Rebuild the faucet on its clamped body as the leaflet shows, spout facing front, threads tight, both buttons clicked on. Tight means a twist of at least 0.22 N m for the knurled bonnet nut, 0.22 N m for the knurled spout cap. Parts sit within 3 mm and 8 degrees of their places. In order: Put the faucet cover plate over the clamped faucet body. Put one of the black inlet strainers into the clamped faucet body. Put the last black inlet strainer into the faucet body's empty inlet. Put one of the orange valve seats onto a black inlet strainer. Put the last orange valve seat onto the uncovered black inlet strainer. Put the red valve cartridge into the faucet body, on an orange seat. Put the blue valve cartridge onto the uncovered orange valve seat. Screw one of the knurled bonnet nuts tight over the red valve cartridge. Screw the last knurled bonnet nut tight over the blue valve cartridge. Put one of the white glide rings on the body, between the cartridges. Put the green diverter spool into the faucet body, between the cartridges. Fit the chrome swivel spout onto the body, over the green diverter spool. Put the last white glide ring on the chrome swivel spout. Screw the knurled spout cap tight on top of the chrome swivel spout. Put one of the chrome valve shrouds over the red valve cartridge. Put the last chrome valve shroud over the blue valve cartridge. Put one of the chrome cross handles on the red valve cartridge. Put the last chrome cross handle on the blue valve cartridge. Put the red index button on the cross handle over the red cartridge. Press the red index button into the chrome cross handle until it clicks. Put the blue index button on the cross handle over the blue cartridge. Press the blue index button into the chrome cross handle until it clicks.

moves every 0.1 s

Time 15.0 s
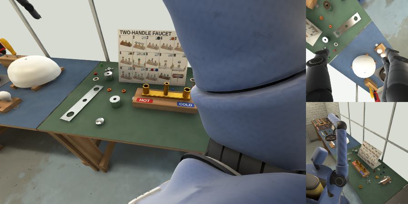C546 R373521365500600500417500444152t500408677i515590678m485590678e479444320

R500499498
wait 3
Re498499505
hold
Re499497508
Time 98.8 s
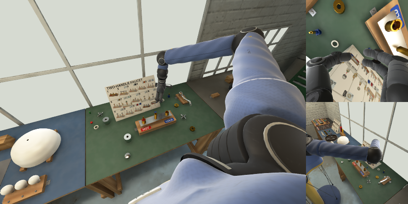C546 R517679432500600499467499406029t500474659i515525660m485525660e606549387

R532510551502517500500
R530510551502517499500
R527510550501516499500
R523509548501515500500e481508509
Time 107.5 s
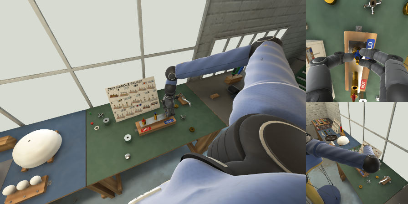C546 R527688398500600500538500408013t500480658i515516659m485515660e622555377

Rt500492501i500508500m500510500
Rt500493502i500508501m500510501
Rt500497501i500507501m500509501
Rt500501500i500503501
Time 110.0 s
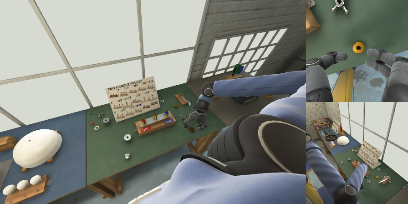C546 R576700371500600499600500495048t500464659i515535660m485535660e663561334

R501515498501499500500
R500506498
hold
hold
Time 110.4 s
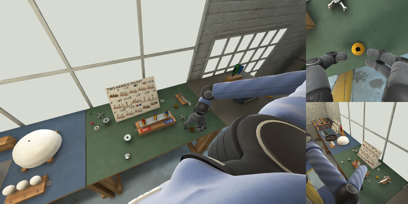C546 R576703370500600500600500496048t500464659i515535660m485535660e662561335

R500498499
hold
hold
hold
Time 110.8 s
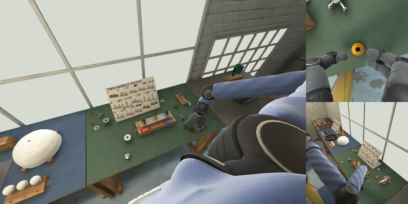C546 R576703371500600500600500495048t500464659i515535660m485535660e663561335

hold
R500503503
R501508507e493496511
R501511506
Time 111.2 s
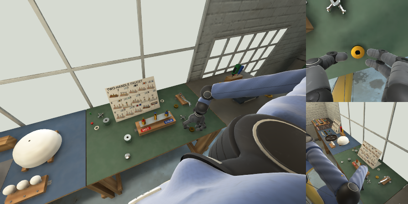C546 R577706373500600500600500495048t500464659i515535660m485535660e661560337

R501512503
R501510501500500500500
R501507499
hold
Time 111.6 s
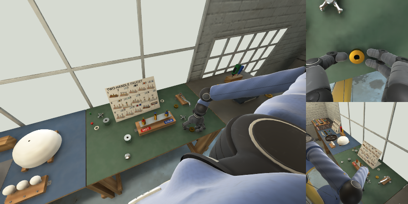C546 R577711373500600499600500495048t500464659i515535660m485535660e659560340

R499499499
hold
hold
Rt500504500i500496500m500496500
Ri500495500m500495500
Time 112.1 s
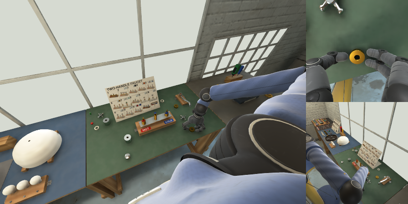C546 R577711374500600500600500495045t500466659i515533660m485533660e659560340

Rt500504500i500495500m500495500
Rt500506500i500495500m500495500
Ri500495500m500495500
Rt500504500i500495500m500495500
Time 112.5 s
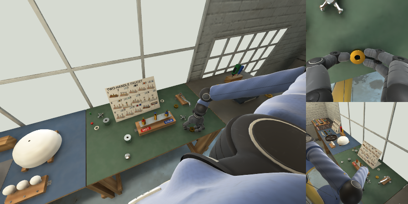C546 R577711374500600500600500495034t500471659i515527660m485528660e659560340

Rt500498500i500495500m500500499
Rt500499499i500500499m500499499
Rt500503498i500498499m500496499
Rt500507497i500497498m500494498
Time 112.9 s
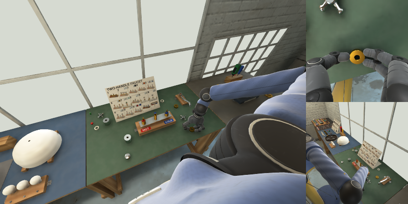C546 R577711374500600500600500495033t500470658i515525660m485527660e659560340

R499497498t500504498i500498499m500497499
R496490498500499500500t500504499i500498499m500496499
R490482499500497500500t500505499i500497499
R476476500500493500500t500505498m500495498
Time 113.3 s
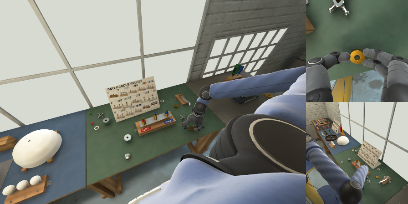C546 R574706373500600500600500499032t500472658i515525660m485527660e659560340

R462473500500489499500t500506498i500496499m500494498
R451474501500486499500t500506497i500495498
R445477502500484500500t500507497i500494498m500493497
R444478501500484500500
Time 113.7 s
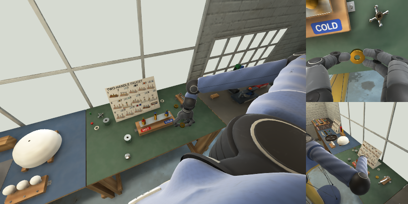C546 R552695375500600500598500521031t500472658i515524660m485527660e649560354

R444478500500484500500t500509497i500493498m500491497
R444478500500484500500
R444478501500483500500i500493497
R444478501500483500500
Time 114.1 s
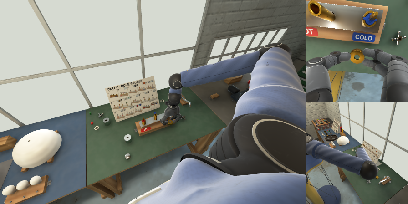C546 R528686375500600500590500545031t500472659i515524660m485526660e630560372

R444478501500484500500e450492535
R444478501500484500500
R444478501499484500500
R447480501500484500500
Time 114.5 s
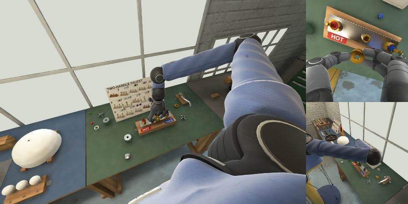C546 R503677376500600500576500565031t500472659i515524660m485526660e606555387

R451482501500485500500
R458487499500488500500
R467493499500491500500e467489512
R479499499500494501500e479487507
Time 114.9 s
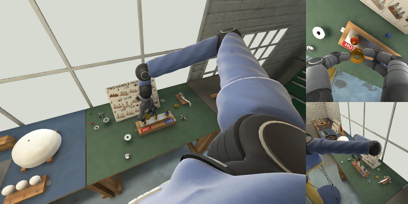C546 R487673377501600500564500577031t500472659i515524660m485526660e587551395

R490503500500497501500e489492502
R497504499e497498501
hold
R500497499
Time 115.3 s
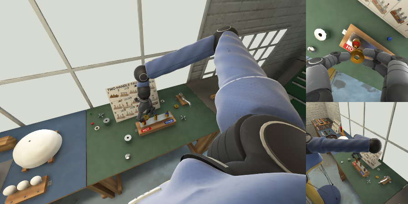C546 R485676377500600499563500578031t500472659i515524660m485526660e583550396

hold
hold
hold
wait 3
R494499501
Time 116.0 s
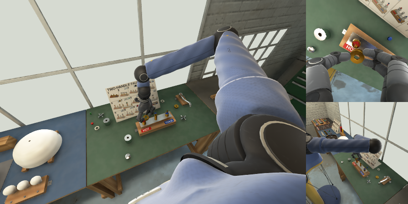C546 R485676377500600499563501578031t500472659i515524660m485526660e584550396

R489501503
R488501504
R491501503
R496503500
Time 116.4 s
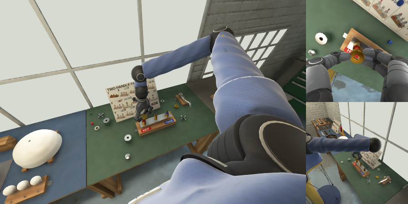C546 R481677379500600499563501578031t500472659i515524660m485526660e579551397

R499506499
R500511499
R500515499
R499516498
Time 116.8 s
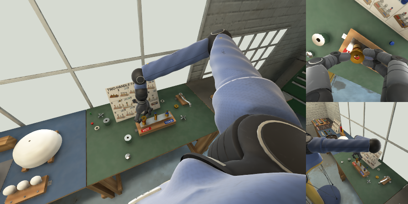C546 R481682379500600499563501578031t500472659i515524660m485526660e578554398

R499513498
R500509498
R500506498
R500505499
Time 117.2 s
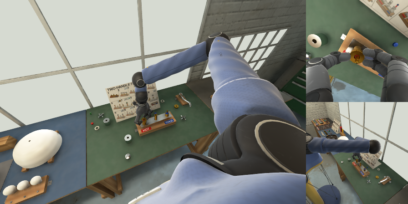C546 R481687379500600499563501578031t500472659i515524660m485526660e577557398

R501505499
hold
hold
R500504498501517499500e499503501
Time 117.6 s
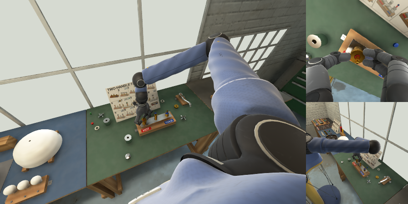C546 R481687380499600499562501578031t500472657i515524660m485526661e578557398

R499504498500535499500e499504501
R499504498500543500500e501507499
R500503498500546500500e502509499
R500503497500547500500
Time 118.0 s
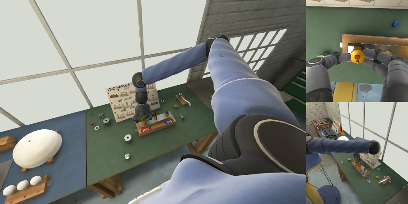C546 R480687380499600500596501529031t500473657i515525660m485527660e577557398

R500503497500547499500
R500503497500548499500
R499502496500548500500e502506499
R499502496500547500500e502506499
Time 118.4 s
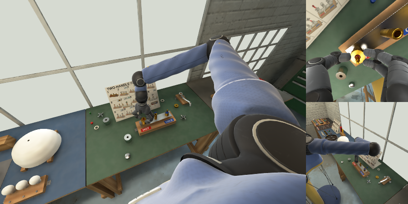C546 R481686380499600500591501459031t500473657i515525660m485527661e579560397

R498502496499547500500e502507499
R498502495499548500500e502508499
R498502495500548500500e501508499
R497501496500548500500e500508499
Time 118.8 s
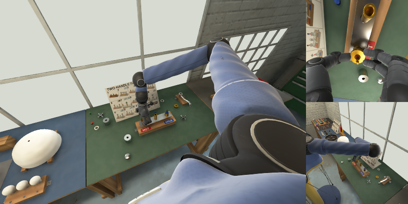C546 R481687379499600501542501409031t500473657i515525660m485527661e580562397

R497501496499548500500e500507499
R496501496499547500500
R496501496499547500500
R495501497499548500500
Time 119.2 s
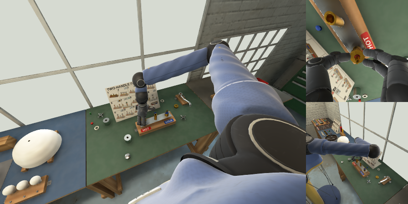C546 R481687379500600501472501404031t500472657i515524660m485526661e580565397

R495501498499548500500e501505500
R495501498499548501500e501504499
R496500498499547501500
R496500499499547501500
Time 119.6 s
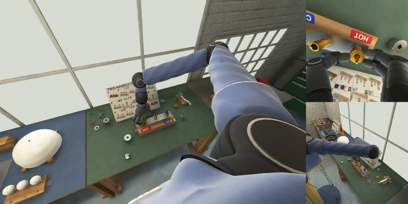C546 R481687379500600501416500446031t500471658i515524660m485525660e580567397

R496501499499548500500
R497501499499548501500e502506498
R497500499500548501500
R497500499500547501500
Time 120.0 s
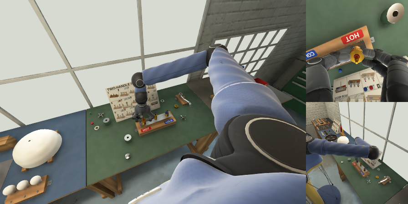C546 R481687379501600501401501515031t500471658i515523660m485525660e580569397

R497500499500547501500e505504499
R498500499500547501500
R498500499500546501500e502494500
R498500499500543501500e501488501
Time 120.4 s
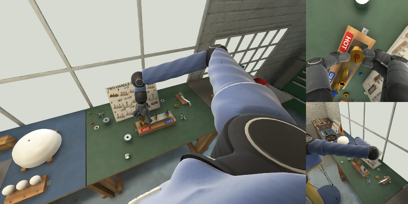C546 R480687379501600500434501575031t500471658i515523660m485525660e580568396

R498500499500529501500
R498499499500512501500
hold
hold
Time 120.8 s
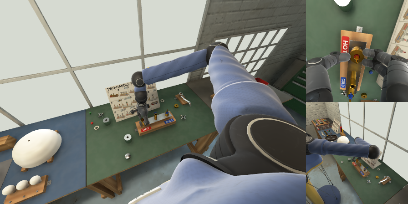C546 R480686379500600499456501590031t500471658i515524660m485525660e580567397

Rt500507498i500496498m500495498
Rt500502500i500499500m500499500
Rt500499500i500501500m500501500
Rt500497500i500503500m500503500
Rt500496500i500504500m500504500
Rt500495500i500507500m500506500
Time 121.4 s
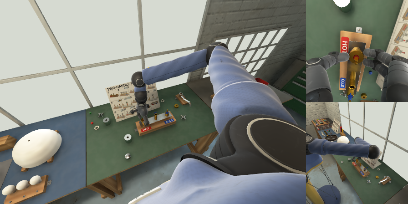C546 R480687379500600500456500590037t500468658i515527660m485528661e580567397

R500499498
Rt500500501
R500499498500495500500
R500499498500480500500
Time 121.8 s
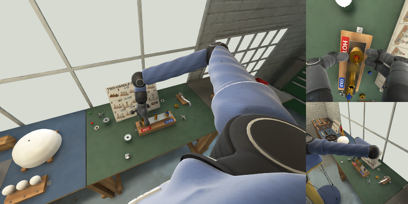C546 R480687379500600500449500586042t500467659i515531660m485532661e580567397

R501499498501465500500
R500498498501457500500e501495500
R500498499500454500500
R499498499500454500500
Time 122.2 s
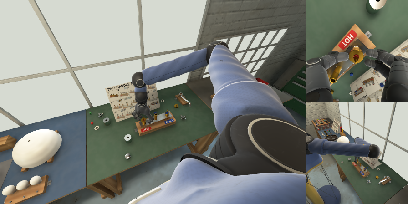C546 R480687379500600500407500537042t500467659i515531660m485532661e580565397

R500499498501453500500e501495500
R500499498501453500500
R500499499500454499500
R500499499500454499500e500495501
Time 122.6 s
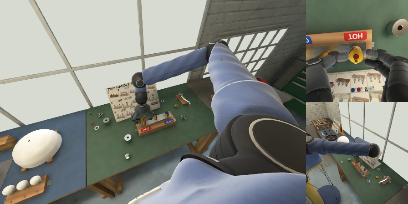C546 R480687379500600500405500468042t500467659i515531660m485532661e579564397

R499498498500453500500
R499498498501453500500
R500498499501453500500e502495500
R500499498500453500500
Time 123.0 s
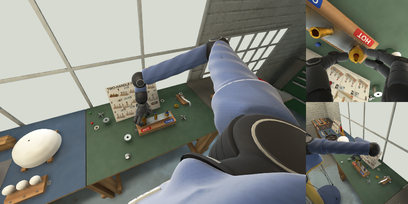C546 R481687379500600500450500413042t500467659i515531660m485532661e579561397

R500499498500453500500
R500499499500453500500e499494500
R500498499501453500500
R499498499501454500500
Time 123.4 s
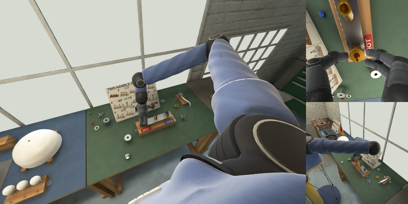C546 R481687379500600500520500402042t500467659i515531660m485532661e578559398

R500499498500454500500
R500499498500453500500e499494500
R500499498501453500500
R499498499501453500500
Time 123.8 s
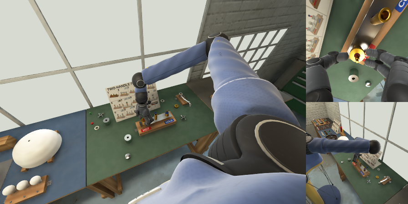C546 R481687379500600500579500439042t500467659i515531660m485532661e577556398

R500498499500453500500e500495501
R500499499500454500500
R500499498500454500500
R500498499500453500500
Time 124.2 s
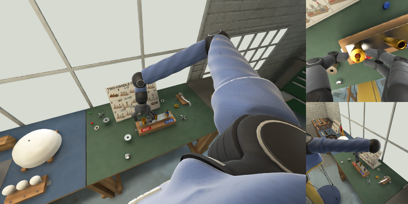C546 R481687379500600499600500506042t500467659i515531660m485532661e576554398

R500498499501453500500
R500499499501453500500e496492501
R499499499500456500500
R499498499500460500500
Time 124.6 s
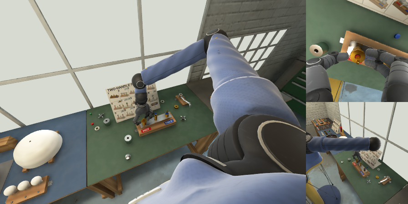C546 R481689379500600499573500568042t500467659i515531660m485532661e574553399

R501500498500475500500
R500498498500491500500
hold
R499498499
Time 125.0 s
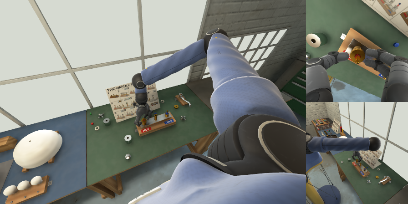C546 R481689379500600499562500578042t500467659i515531660m485532661e574553399

hold
hold
Rt500507500i500495500m500494500
hold
Ri500495500m500494500
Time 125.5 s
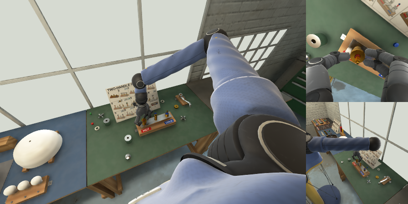C546 R481689379500600499562500578034t500472659i515528660m485528661e574552399

Rt500498500i500495500m500494500
Ri500495500m500499499
Rt500500499i500499500m500498499
Rt500504497i500497498m500496497
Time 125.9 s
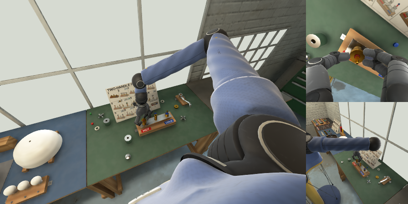C546 R481689379500600499562500578032t500471659i515525660m485526660e574552398

Rt500508496i500495497m500493497
R499499498501508500500t500506497
R499498498500524500500t500506498
R500498498500537500500t500507498i500494497m500492497
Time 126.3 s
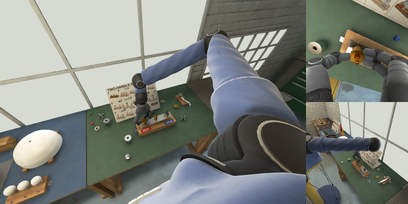C546 R481689379500600499579500561031t500472658i515525660m485526660e575553398

R500499497500544500500m500491496e505507499
R500499497500547500500t500507497i500493497
R500499497500547500500
R500499496500547500500e505506499
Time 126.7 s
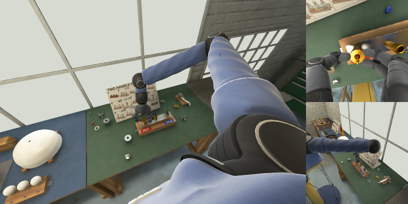C546 R481688379500600500600500496031t500472658i515525660m485526660e577556398

R499499496500548500500e502506499
R499499496500548500500e503506499
R499499496500547500500
R498499496500547500500
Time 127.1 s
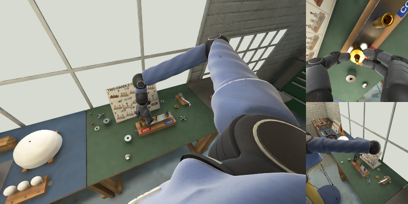C546 R481689379500600500573500432031t500472658i515525660m485526660e577559397

R498499496499547500500
R498499496499548500500e502506499
R497499496500548500500e502503500
R497499496500547500500
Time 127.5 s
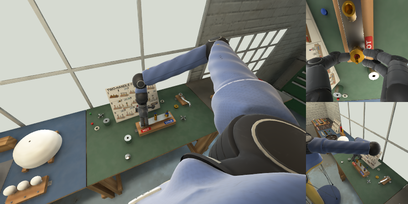C546 R481689379500600500510500400031t500471658i515524660m485525660e578561397

R497499497500547500500
R497499497499547500500
R497499498499547500500e503506499
R497499498500548500500
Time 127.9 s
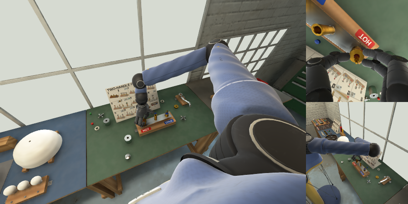C546 R481689379500600500442500418031t500471658i515524660m485524660e579564397

R497499498500548500500e501506499
R497499498499547501500
R498499498500547501500e504506498
R498499499500548500500i500495497m500495497
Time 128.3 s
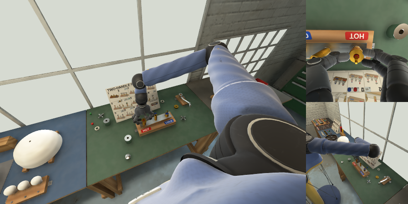C546 R480689379500600501403500476031t500470658i515523660m485523660e579566397

R498499499499548500500e503504499
R498499498500547501500
R498499498500547501500
R498499498500547501500e506506498
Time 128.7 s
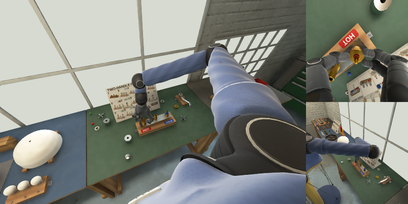C546 R480689379500600500411500546031t500470658i515523660m485524659e580568396

R498499498500547500500e502500500
R498499498500545500500e499492501
R498499498500538500500e500492501
R498499498500522501500
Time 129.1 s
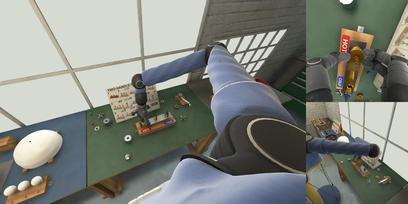C546 R481689379501600500452501588031t500471658i515524660m485524659e579566397

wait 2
Rt500508497m500494498
Rt500504499i500497499m500497499
Rt500499500i500501500m500501500
Rt500498500i500502500m500502500
